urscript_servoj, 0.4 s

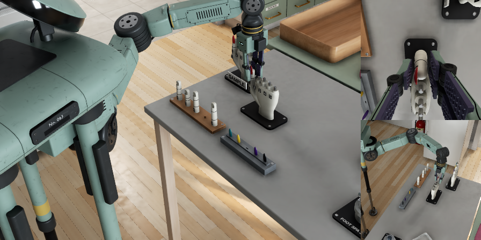R joints -25 106 83 79 75 99 -127, 777 -161 136, 0 0 -100, 94 -33 0, 26. Torso joints 590. Base. Camera -509 -884 1034, 63 51 -59, 58 -81 -7
servoj([-0.4401, 1.8584, 1.4549, 1.3842, 1.3060, 1.7300, -2.2147])
rq_move(200)
set_torso([0.590])
set_base([0.000, 0.000, 0.0000])

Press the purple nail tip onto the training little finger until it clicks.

servoj([-0.4366, 1.8733, 1.4449, 1.3702, 1.2952, 1.7447, -2.2097])
rq_move(201)
set_base([0.000, 0.000, 0.0002])
